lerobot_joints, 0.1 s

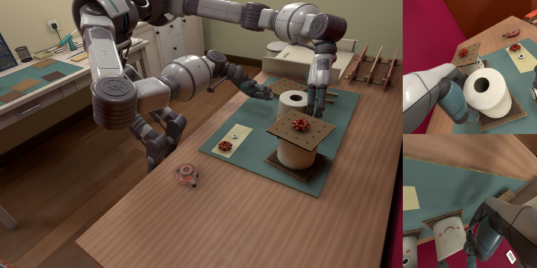R joints 105 46 -94 127 5 -69 -42, 748 -91 898, 97 -25 0, 18 68 -71, 5, tips 24 38 134, 27 73 136, 9 56 79. L joints 110 12 -71 61 91 -66 -34, 893 -124 899, 0 0 -100, -24 97 0, 66, tips 21 -15 153, 30 -101 155, 6 -101 155. Torso joints 359. Base. Camera 951 -938 1396, -42 67 -61, 88 47 -9
{"right_j1.pos": 104.9, "right_j2.pos": 45.8, "right_j3.pos": -94.1, "right_j4.pos": 127.1, "right_j5.pos": 4.9, "right_j6.pos": -69.0, "right_j7.pos": -42.4, "right_grip.pos": 4, "right_thumb_x.pos": 24.0, "right_thumb_y.pos": 38.4, "right_thumb_z.pos": 133.7, "right_index_x.pos": 26.9, "right_index_y.pos": 72.5, "right_index_z.pos": 136.3, "right_middle_x.pos": 8.7, "right_middle_y.pos": 55.6, "right_middle_z.pos": 78.7, "left_j1.pos": 109.8, "left_j2.pos": 12.3, "left_j3.pos": -70.6, "left_j4.pos": 60.8, "left_j5.pos": 90.8, "left_j6.pos": -66.5, "left_j7.pos": -33.9, "left_grip.pos": 55, "left_thumb_x.pos": 21.3, "left_thumb_y.pos": -15.1, "left_thumb_z.pos": 153.4, "left_index_x.pos": 30.1, "left_index_y.pos": -101.2, "left_index_z.pos": 154.6, "left_middle_x.pos": 6.0, "left_middle_y.pos": -101.2, "left_middle_z.pos": 154.5, "t1.pos": 359.0, "forward.pos": 0.0, "left.pos": 0.0, "turn_left.pos": 0.0}

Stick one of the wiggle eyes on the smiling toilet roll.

{"right_j1.pos": 104.9, "right_j2.pos": 46.2, "right_j3.pos": -94.1, "right_j4.pos": 126.5, "right_j5.pos": 4.9, "right_j6.pos": -68.1, "right_j7.pos": -42.5, "right_grip.pos": 0, "right_thumb_x.pos": 24.3, "right_thumb_y.pos": 42.4, "right_thumb_z.pos": 131.8, "right_index_x.pos": 27.7, "right_index_y.pos": 68.5, "right_index_z.pos": 134.3, "right_middle_x.pos": 8.7, "right_middle_y.pos": 55.6, "right_middle_z.pos": 81.6, "left_j1.pos": 109.8, "left_j2.pos": 12.3, "left_j3.pos": -70.6, "left_j4.pos": 60.8, "left_j5.pos": 90.8, "left_j6.pos": -66.5, "left_j7.pos": -33.9, "left_grip.pos": 55, "left_thumb_x.pos": 21.2, "left_thumb_y.pos": -14.8, "left_thumb_z.pos": 153.4, "left_index_x.pos": 30.2, "left_index_y.pos": -101.0, "left_index_z.pos": 154.6, "left_middle_x.pos": 6.0, "left_middle_y.pos": -101.3, "left_middle_z.pos": 154.5, "t1.pos": 359.0, "forward.pos": 0.0, "left.pos": 0.0, "turn_left.pos": 0.0}
